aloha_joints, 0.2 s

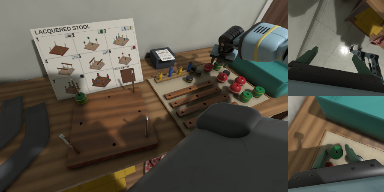R joints 111 88 -92 74 -115 65 67, 427 -786 45, 15 -47 -87, -95 -31 0, 56. L joints -16 72 70 118 89 -115 12, 303 547 156, 0 0 -100, 0 -100 0, 110. Torso joints 362. Base. Head -39 47. Camera 192 -50 462, 53 -43 -73, -63 -78 0
[-0.288, 1.261, 1.229, 2.059, 1.559, -2.009, 0.216, 1.00, 1.932, 1.542, -1.608, 1.297, -2.003, 1.127, 1.164, 0.51, 0.362, 0.000, 0.000, 0.000, -0.679, 0.819]

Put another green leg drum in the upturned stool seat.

[-0.288, 1.261, 1.229, 2.059, 1.559, -2.009, 0.216, 1.00, 1.906, 1.533, -1.621, 1.288, -2.002, 1.091, 1.177, 0.51, 0.362, 0.000, 0.000, 0.000, -0.678, 0.819]
